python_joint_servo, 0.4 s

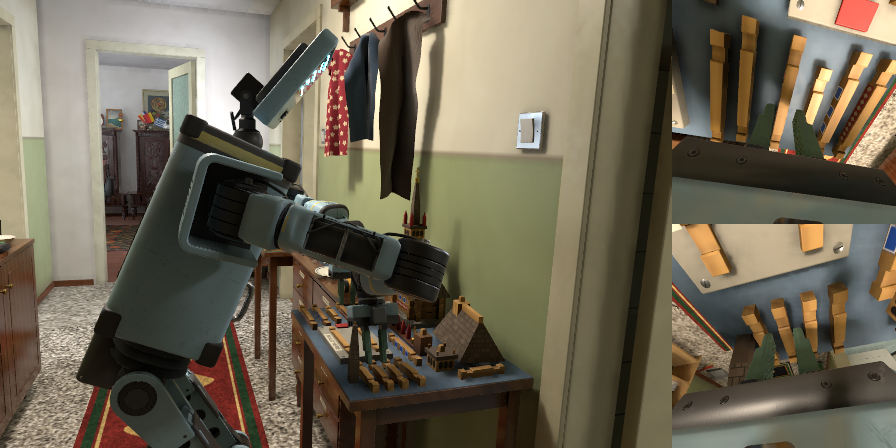R joints 98 30 -102 117 -111 99 0, 370 -163 40, 0 -34 -94, 100 0 0, 25. L joints 100 49 -98 115 -105 78 -22, 423 217 54, -1 0 -100, -100 1 1, 25. Torso joints 437. Base. Camera -41 -1168 517, 29 94 -16, 96 -29 3
right.servo_j([1.704, 0.523, -1.778, 2.040, -1.940, 1.725, 0.002])
right.gripper.move(0.025)
left.servo_j([1.750, 0.858, -1.707, 2.014, -1.836, 1.363, -0.391])
left.gripper.move(0.025)
torso.move(0.437)
base.move(0.000, 0.000, 0.000)

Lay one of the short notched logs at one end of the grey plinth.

right.servo_j([1.701, 0.527, -1.778, 2.037, -1.943, 1.720, -0.005])
left.servo_j([1.727, 0.854, -1.714, 2.006, -1.859, 1.344, -0.372])
